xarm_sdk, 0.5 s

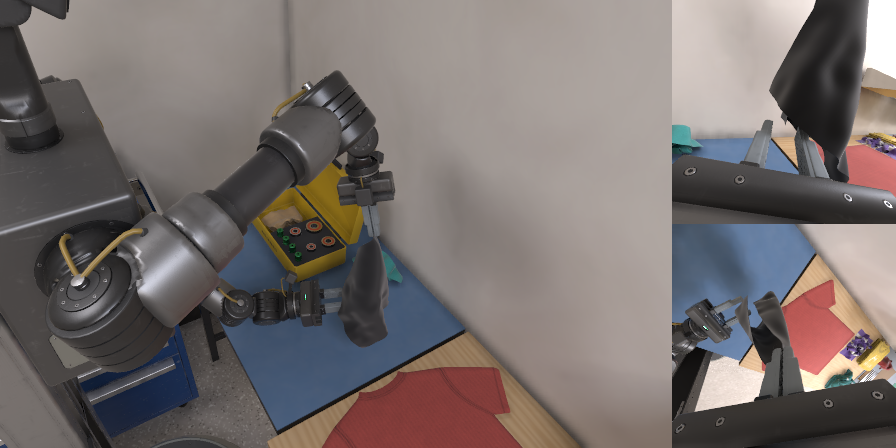R 582 -55 390, 6 -33 -94, 75 -60 26, 2. L 554 -23 153, 87 -47 15, -47 -88 0, 30. Base. Camera 88 -672 1072, 41 64 -65, 85 -52 3
right.set_servo_cartesian([581.7, -55.0, 389.9, 164.5, 12.6, 48.0])
right.set_gripper_position(12)
left.set_servo_cartesian([554.3, -22.7, 152.9, -1.3, -81.1, 153.0])
left.set_gripper_position(231)
base.move(0.0, 0.0, 0.0)

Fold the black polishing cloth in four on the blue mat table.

right.set_servo_cartesian([581.7, -54.9, 390.0, 164.5, 12.6, 47.9])
right.set_gripper_position(0)
left.set_servo_cartesian([583.0, -35.9, 161.3, -1.2, -81.2, 152.7])
